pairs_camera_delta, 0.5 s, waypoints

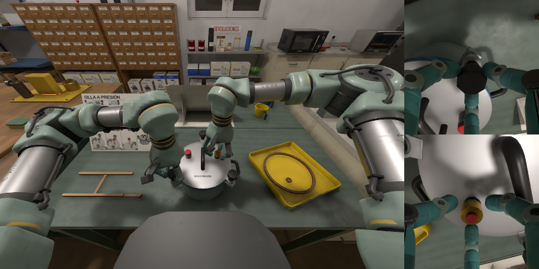R 61 70 522, 0 74 67, -59 -54 60, 37, tips 0 -27 146, 23 13 146, -23 13 146. L -98 129 446, 0 74 68, -98 14 -16, 30, tips 0 22 146, 20 -12 146, -20 -12 146. Base. Head 0 42. Camera 566, 0 -74 -68

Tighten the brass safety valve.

R: position x=-1 y=+0 z=+0 rotation rx=+0.0 ry=+1.5 rz=+1.4 grip=-8 thumb thumb_x=+0 thumb_y=+1 thumb_z=+0 index index_x=-1 index_y=-1 index_z=+0 middle middle_x=+1 middle_y=-1 middle_z=+0 | L: position x=+0 y=+1 z=+2 rotation rx=+0.0 ry=+1.1 rz=+1.0 grip=-15 thumb thumb_x=+0 thumb_y=-12 thumb_z=-5 index index_x=-15 index_y=+8 index_z=-7 middle middle_x=+15 middle_y=+9 middle_z=-8 | base forward=+0 left=+0 turn_left=+0.0 | head pan=-0.1 tilt=+0.0
